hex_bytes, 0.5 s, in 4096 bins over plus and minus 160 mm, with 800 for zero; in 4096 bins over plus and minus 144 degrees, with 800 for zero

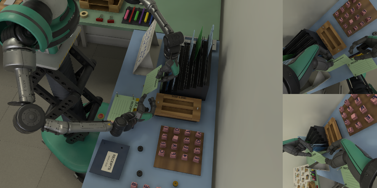R 31 1037 779, 16 -1 99, 76 64 -12, 19, tips 15 30 124, 24 64 126, 6 64 125, -10 40 66, -21 39 60. L 83 991 862, -62 77 11, -76 -63 13, 0, tips 14 -41 124, 23 -54 126, 6 -55 125, -10 -43 56, -22 -41 51. Base. Camera 1184, 0 79 61, 100 0 0

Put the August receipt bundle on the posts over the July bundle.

8277F499D7D87EC805D107FF8138008007ED8008007F1800800800800800800800800800800800800800FFF800800800800800800800800800800800800800800800800800800
